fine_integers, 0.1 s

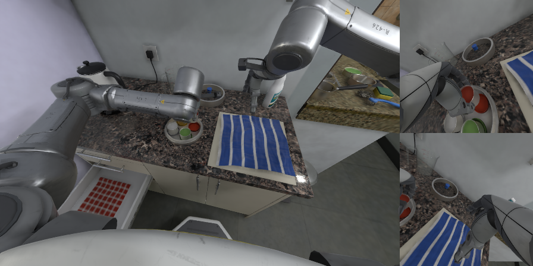R 551 -113 1086, 0 0 -100, 100 0 0, 104, tips 9 -10 133, 25 112 135, 7 113 135, -11 113 131. L 570 95 975, 0 0 -100, -97 -25 0, 42, tips 14 -21 134, 25 -78 136, 7 -81 136, -11 -74 131. Base. Camera 132 10 1380, 63 8 -77, 13 -99 0
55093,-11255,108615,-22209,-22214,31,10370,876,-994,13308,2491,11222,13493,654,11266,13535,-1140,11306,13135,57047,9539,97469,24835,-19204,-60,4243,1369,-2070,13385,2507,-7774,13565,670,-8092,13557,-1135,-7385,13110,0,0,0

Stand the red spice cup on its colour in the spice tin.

55082,-11245,108623,-22215,-22218,22,10370,877,-993,13308,2491,11221,13493,655,11266,13535,-1140,11305,13136,56975,9407,96373,24831,-19208,-60,2753,1542,-4110,12942,2368,-6525,13308,653,-7230,13370,-1136,-7365,13109,2,-2,1
